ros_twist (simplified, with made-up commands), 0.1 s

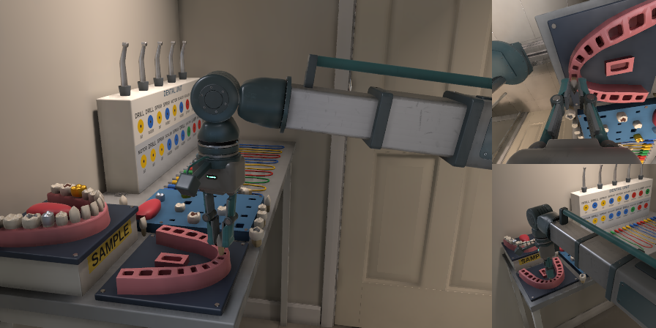R 700 93 932, 0 0 -100, 98 -18 0, 12. Base. Camera 538 674 1241, 19 -94 -30, -98 -20 -1

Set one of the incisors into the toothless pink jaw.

twist: {linear: {x: 0.000, y: 0.000, z: -0.035}, angular: {x: 0.00, y: 0.00, z: 0.00}}
gripper: {position: 0.011}
cmd_vel: {linear: {x: 0.000, y: 0.000}, angular: {z: 0.00}}
